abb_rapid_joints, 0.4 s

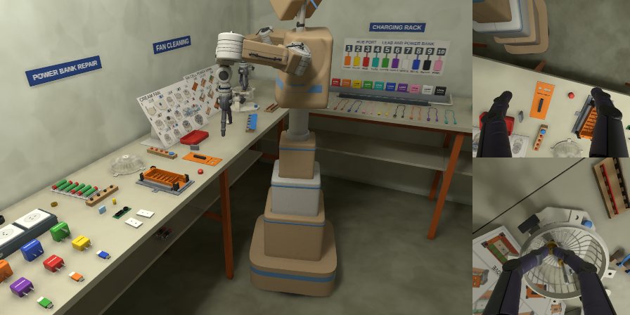R joints 95 55 -123 45 -71 22 -47, 388 -604 984, -1 0 -100, -64 77 1, 4, tips 0 -11 146, 0 10 147. L joints 113 43 -116 128 -72 7 82, 314 276 1049, 1 0 -100, 0 100 0, 126, tips 0 75 146, 0 -74 147. Torso joints 620. Base. Camera -4 1596 1587, 19 -87 -46, -98 -19 -4
T_ROB_R: MoveAbsJ [95.4,54.6,-122.9,44.8,-71.3,22.2,-47.1], vmax, fine, tool0;
T_ROB_R: g_MoveTo 4.2;
T_ROB_R: Set_thumb [0.0,-11.2,146.5];
T_ROB_R: Set_index [0.0,9.7,146.6];
T_ROB_L: MoveAbsJ [113.3,42.7,-116.3,127.6,-71.6,6.7,82.1], vmax, fine, tool0;
T_ROB_L: g_MoveTo 126.1;
T_ROB_L: Set_thumb [0.0,74.6,146.0];
T_ROB_L: Set_index [0.0,-74.0,146.6];
Set_torso [620.5];
Set_base [0.0,0.0,0.0];

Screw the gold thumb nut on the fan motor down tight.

T_ROB_R: MoveAbsJ [98.6,54.5,-130.3,47.9,-67.2,25.8,-98.0], vmax, fine, tool0;
T_ROB_R: g_MoveTo 3.0;
T_ROB_R: Set_thumb [0.0,-10.9,146.3];
T_ROB_R: Set_index [0.0,9.4,146.8];
Set_base [-0.1,0.0,0.0];
